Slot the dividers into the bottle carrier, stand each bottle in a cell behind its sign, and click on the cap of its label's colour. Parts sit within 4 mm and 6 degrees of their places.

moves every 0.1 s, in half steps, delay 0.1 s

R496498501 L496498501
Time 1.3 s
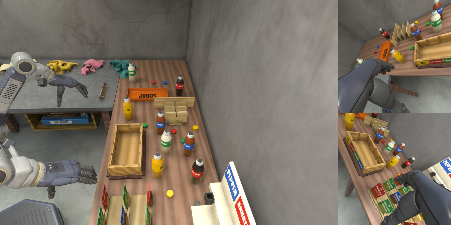C541 R430643331499600500581500559096t515488623i521606624m504606625r487607622l472604602e376642268 L397641432500600500419500441096t515512623i521394624m504394625r487393622l472396602e334643383

R496494501 L496494501
R498482500e500484500 L498482500e500484500
R498466500e500468500 L498466500e500466500
R496452501e502456502 L496454501e500456500
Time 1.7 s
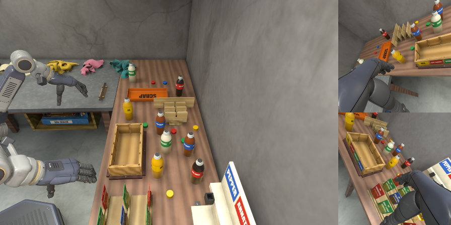C541 R430640331499600500581500559096t515488623i521606624m504606625r487607622l472604602e376641268 L397638432500600500419500441096t515512623i521394624m504394625r487393622l472396602e334642383

R496444501e504452501 L496446501e502452502
R496448501e504452501 L496448501e502452502
R498456500e502458500 L496456501e500456500
R498460500e500460500 L498460498e500460500
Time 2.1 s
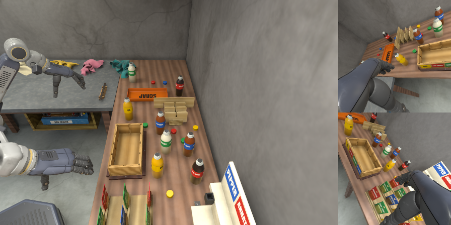C541 R430629331499600500581500559096t515488623i521606624m504606625r487607622l472604602e377630268 L397627433500600500420500441096t515512623i521394624m504394625r487393622l472396602e334631383

R496460501e500462500 L498460498e500462500
R496460501e500464500 L496462501e500462500
R496464501e498466500 L496466501e498464500
R496476501e494474501 L496474501e496472499
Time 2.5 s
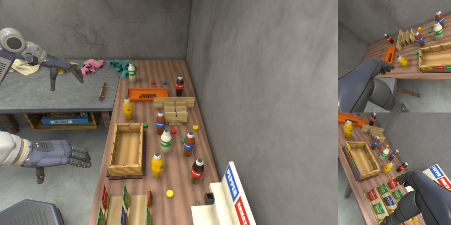C541 R430621331499600500581500559096t515488623i521606624m504606625r487607622l472604602e377622268 L397618432500600500420500441096t515512623i521394624m504394625r487393622l472396602e334623383

hold
hold
R498498500
hold
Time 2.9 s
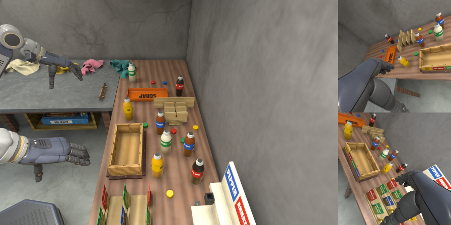C541 R430619331499600500581500559096t515488623i521606624m504606625r487607622l472604602e376618268 L397617432500600500419500441096t515512623i521394624m504394625r487393622l472396602e334619383

hold
L496498501 B501500499
B505503495
B511507487
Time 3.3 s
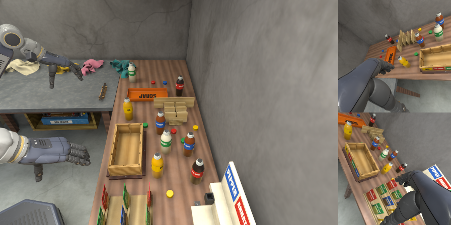C541 R430619331499600500581500559096t515488623i521606624m504606625r487607622l472604602e376618268 L397616432500600500419500441096t515512623i521394624m504394625r487393622l472396602e334619383

B519511479
R499498506 B527514471
B534518464
B539521457
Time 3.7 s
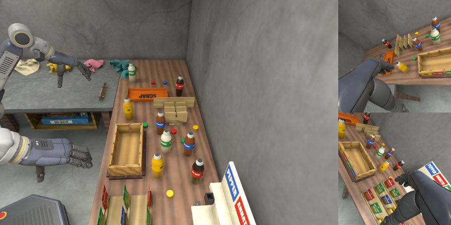C541 R433619330499600500585500553096t515488623i521606624m504606625r487607622l472604602e375618270 L407616433500600500415500447096t515512623i521394624m504394625r487393622l472396602e340619388

B544524452
B549526447
B553528443
B556529439
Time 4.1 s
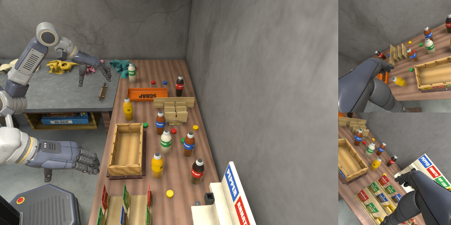C541 R439619328500600501592500539096t515488623i521606624m504606625r487607622l472604602e372618277 L429616434500600500408500461096t515512623i521394624m504394625r487393622l472396602e354619399

B558529437
B560530436
B560530435
B559530436
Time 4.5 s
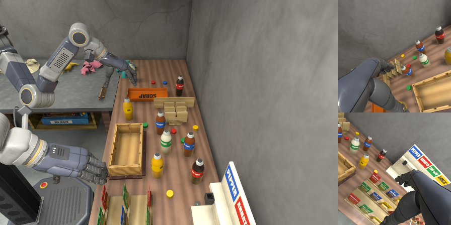C541 R446619323500600501598500521096t515488623i521606624m504606625r487607622l472604602e370618287 L457616430500600500402500479096t515512623i521394624m504394625r487393622l472396602e376619410

B557529438
B554528441
B550526445
B546524450
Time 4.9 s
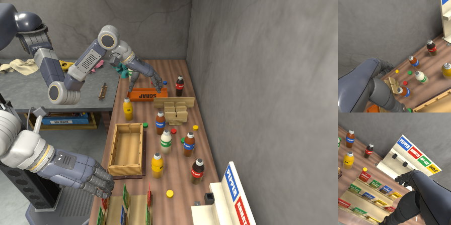C541 R451619318500600501600500502096t515488623i521606624m504606625r487607622l472604602e370618296 L482617420500600500400500498096t515512623i521394624m504394625r487393622l472396602e399619415

B541522456
B535519462
B529515469
B522512476
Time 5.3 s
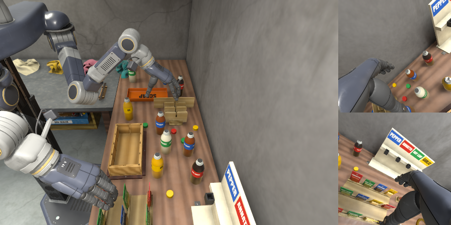C541 R455619314500600501599500489096t515488623i521606624m504606625r487607622l472604602e371618303 L499617411500600500401500511096t515512623i521394624m504394625r487393622l472396602e417619417

B514508484
B507504492
hold
hold
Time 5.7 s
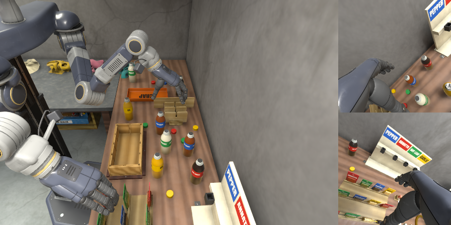C541 R456619312500600501599500485096t515488623i521606624m504606625r487607622l472604602e372618305 L503616407500600500401500515096t515512623i521394624m504394625r487393622l472396602e423619417

hold
hold
hold
hold
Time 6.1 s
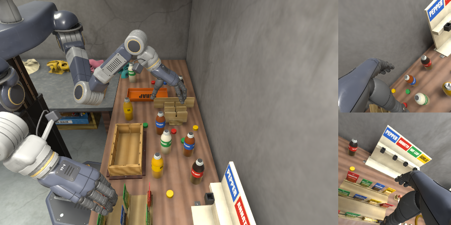C541 R455619312500600501599500485096t515488623i521606624m504606625r487607622l472604602e372618305 L503616407500600500401500515096t515512623i521394624m504394625r487393622l472396602e424619417

hold
hold
L496498503
L500498502500502500500
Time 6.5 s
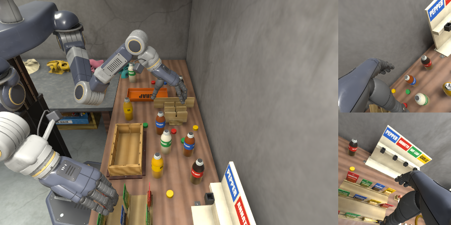C541 R455619312500600501599500485096t515488623i521606624m504606625r487607622l472604602e372618305 L503616407500600500401500515096t515512623i521394624m504394625r487393622l472396602e424619417

L507494503500506498500
L513490502501510496500e521502512
L518486499503516493500e530504519
L524484500502520491500e535502522
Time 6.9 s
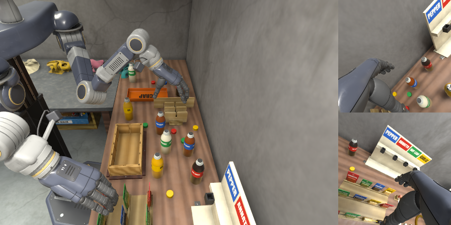C541 R455619312500600501599500485096t515488623i521606624m504606625r487607622l472604602e372618305 L505615407502600501402502521096t515512623i521394624m504394625r487393622l472396602e426619418

L529480501504526491500e542502529
L531480502506530491500e550502538
L534484506508534490500e553502545
L536490510510538490500e555504553
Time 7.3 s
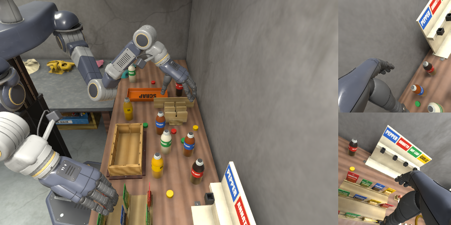C541 R455619312500600501599500485096t515488623i521606624m504606625r487607622l472604602e372618305 L513611407509599505409507541096t515512623i521394624m504394625r487393622l472396602e435620424

L535496514512540490500e556504561
L534504520515542491500e556504569
L534514528517542495500e552502574
L531524537516544499500e550502584
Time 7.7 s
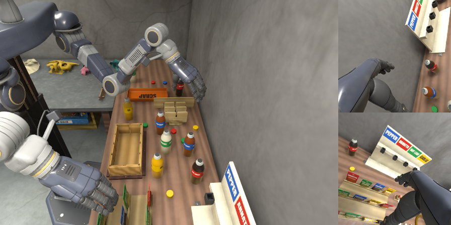C541 R455619312500600501599500485096t515488623i521606624m504606625r487607622l472604602e372618305 L521611410518598512426506568096t515512623i521394624m504394625r487393622l472396602e447621437

L527532546514544501500e545502591
L523542557513542506500e538500595
L518552564512540510500e530500596
L511556571508538511500e522500598
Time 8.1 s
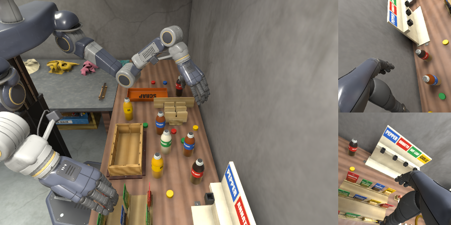C541 R455619312500600501599500485096t515488623i521606624m504606625r487607622l472604602e372618305 L528620421521596517452494588096t515512623i521394624m504394625r487393622l472396602e457621457

R498498502 L504558579505534513500e514500597
L499560584501530516500e507498594
L495558584497526517500e501498591
L491552583493522516500e495496584
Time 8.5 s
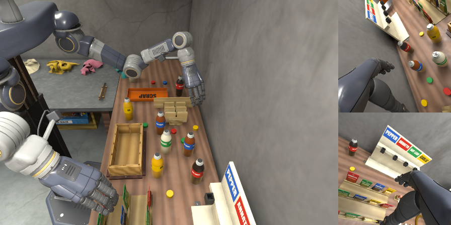C541 R455619312500600501599500485096t515488623i521606624m504606625r487607622l472604602e372618305 L529633438515598516476487596096t515512623i521394624m504394625r487393622l472396602e460621478

L487548582490518514500e492496577
L486544576490514514500e487496570
L484538568490510512500e487496559
L485530560488506510500e485496550
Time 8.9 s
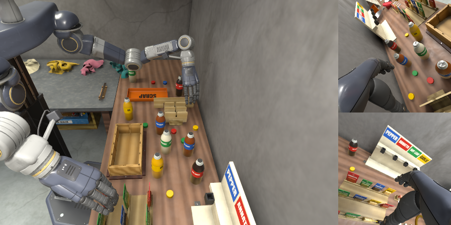C541 R455619312500600501599500485096t515488623i521606624m504606625r487607622l472604602e372618305 L526644454506599509490492599096t515512623i521394624m504394625r487393622l472396602e458621496

L485524552489504508500e485496541
L488518543491504506500e487496531
L489512530493502503500e492498522
L493506518e496498513
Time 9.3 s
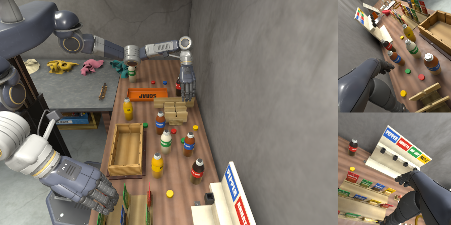C541 R455619312500600501599500485096t515488623i521606624m504606625r487607622l472604602e372618305 L524649465501600501494499600096t515512623i521394624m504394625r487393622l472396602e455621506

L496502509
hold
hold
hold
hold
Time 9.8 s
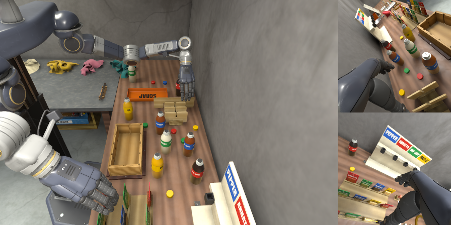C541 R455619312500600501599500485096t515488623i521606624m504606625r487607622l472604602e372618305 L523650466500600500494500600096t515512623i521394624m504394625r487393622l472396602e454621508

hold
L496498501
hold
L496498503
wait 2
L496516501t500495501i500505501m500506500r500506500l500504502
L496536501t500489501i500512501m500512500r500512500l500509505
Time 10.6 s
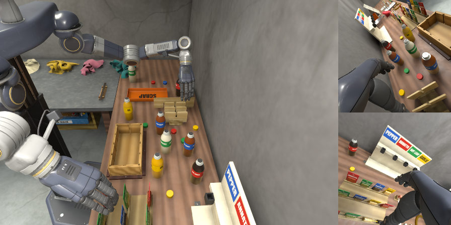C541 R455619312500600501599500485096t515488623i521606624m504606625r487607622l472604602e372618305 L523649466500600500494500600096t515512623i521394624m504394625r487393622l472396602e454621508

L498562500t500488501i500514501m500512500r500512500l500507504
L498584500498502500500t500487500i500511500m500512500r500512500l501506503
L498594500t500488500i500511500m500512500r500512500l501510503
L498590500500500500500t500488500i500511500m500512500r500512500l500511502
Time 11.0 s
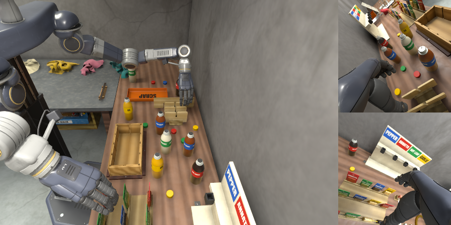C541 R455619312500600501599500485096t515488623i521606624m504606625r487607622l472604602e372618305 L523663466500600500494500600074t515498624i521410626m504408625r488408622l472405607e452626507

L496570503t500488500i500511500m500512500r500512500l500511501
L496544503t500489500i500512500m500512500r500512500l500512500
L498520500t500491500i500512500m500512500r500512500l500512500
Lt500491500i500512500m500512500r500512500l500512500
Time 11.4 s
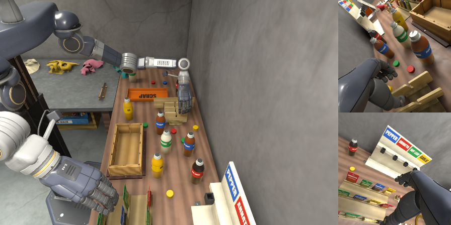C541 R456619312500600501599500485096t515488623i521606624m504606625r487607622l472604602e372618305 L523678466500600500494500600044t515483624i521424626m504424625r488424622l473420609e450631504

Lt500490500i500506500m500505500r500505500l500505500
Lt500498500m500502500r500504500l500505500
Lt501492498i500507498m500504499l500504500
Lt500497500i500502500m500503500r500502500
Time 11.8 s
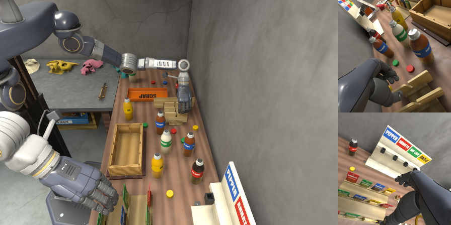C541 R455619312500600501599500485096t515488623i521606624m504606625r487607622l472604602e372618305 L523679466500600500494500600024t515473625i521435626m504434625r488434622l472431609e450631504

Lt500493498i500504499m500501499
Lt499500500i500498500m500500501
L496508503i500498500
L496520503t500502501
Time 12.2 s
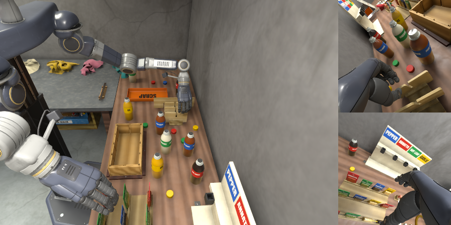C541 R455619312500600501599500485096t515488623i521606624m504606625r487607622l472604602e372618305 L523679466500600500494500600015t515467623i521439625m504436625r488436622l472434609e450631504

L496530501t500501501
L498532500t500498500i500503500m500506499r500504500l500504500
L498528500t500496500i500504500r500505500l500505500
L498520500t500496500i500504500m500506499r500505500l500505500
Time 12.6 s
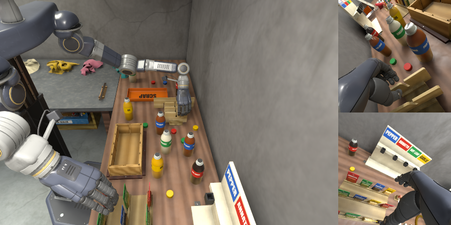C541 R455619312500600501599500485096t515488623i521606624m504606625r487607622l472604602e372618305 L522685466500600500495500600016t515469624i521437625m504438626r488437622l472435609e449633502

L496510503t500497500i500504500m500505500r500505500l500505500
L496502503t500496500i500504500m500504500r500505500l500505500
Li500504500m500505500r500506500l500505500
Lt500496500i500504500m500504500r500505500l500505500
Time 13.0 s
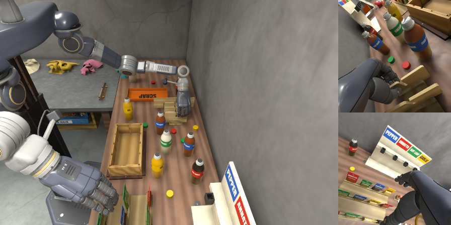C541 R455619312500600501599500485096t515488623i521606624m504606625r487607622l472604602e372618305 L522688466500600500494500600005t515465624i521443625m504445625r488444622l472442609e449633502

Lt500501500i500505500m500500499
L498500500t500499499m500501499
Lt500494498i500501499m500502499l501503500
Lt501488496i500501498m500504499r500502499
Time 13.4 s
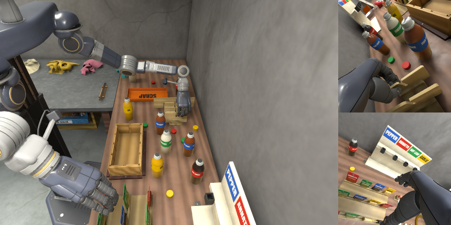C541 R455619312500600501599500485096t515488623i521606624m504606625r487607622l472604602e372618305 L522688466500600500494500600003t515465625i521447626m504447625r487448622l472447609e449633502

L498496502t501486496i500503498
L498486502t501488496e503492507
L496470501e500492512
L484456501t501489497m501504498r501503499l500502499e491500518
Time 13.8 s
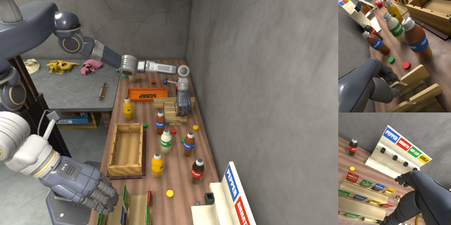C541 R456619312500600501599500485096t515488623i521606624m504606625r487607622l472604602e372618305 L522687466500600500495500600001t515463624i521446625m504447625r487448622l472449610e449633502

L468448502
L436456504500502500500i499505498m500504498l500501500
L409468505500504500500
L397476503
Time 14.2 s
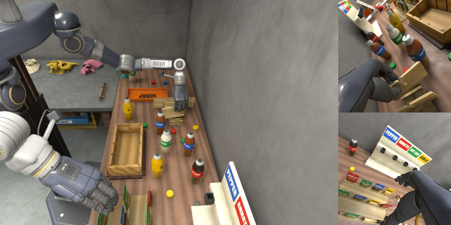C541 R456619312500600501599500485096t515488623i521606624m504606625r487607622l472604602e372618305 L515677466500600500495500600000t516462624i521445625m504448625r488450622l472451609e443636508

L394480501498504502500
L397482491
L401482480500504502500e437538500
L406480465500504502500
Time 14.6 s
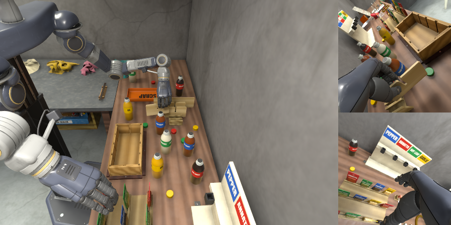C541 R455619312500600501599500485096t515488623i521606624m504606625r487607622l472604602e372618305 L493673466500600499497501600000t516462624i521445625m504448625r488450621l472450609e427648511

L411480447500504502500t499490497i500507498m501504498r499500500
L424480431500504502500
L436482420500504500500
L447484412498504500500
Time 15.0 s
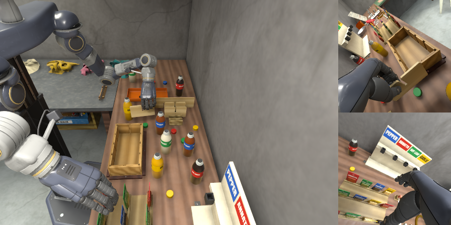C541 R455619312500600501599500485096t515488623i521606624m504606625r487607622l472604602e372618305 L474668455500600500500500600000t516462624i521446625m504448625r487450622l472450609e417655507

L455484409498504500500
L459490412500504500500e523498481
L465498421500504500500
L473508444
